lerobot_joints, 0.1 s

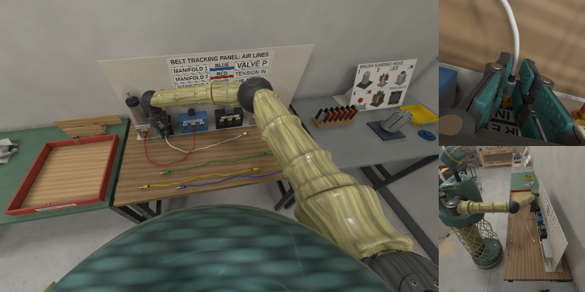R joints 86 -4 72 67 -86 -73 65, 764 275 66, 0 0 -100, -11 99 0, 13. Torso joints 775. Base. Head -3 53. Camera 122 -4 776, 60 -3 -80, -5 -100 0
{"j1.pos": 86.2, "j2.pos": -4.5, "j3.pos": 72.3, "j4.pos": 66.8, "j5.pos": -86.4, "j6.pos": -72.8, "j7.pos": 65.2, "grip.pos": 12, "t1.pos": 775.4, "forward.pos": 0.0, "left.pos": 0.0, "turn_left.pos": 0.0, "pan.pos": -2.8, "tilt.pos": 53.0}

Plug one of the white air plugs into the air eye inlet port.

{"j1.pos": 86.2, "j2.pos": -4.6, "j3.pos": 72.3, "j4.pos": 66.3, "j5.pos": -86.9, "j6.pos": -72.3, "j7.pos": 65.0, "grip.pos": 0, "t1.pos": 775.4, "forward.pos": 0.1, "left.pos": 0.0, "turn_left.pos": 0.0, "pan.pos": -2.8, "tilt.pos": 52.9}
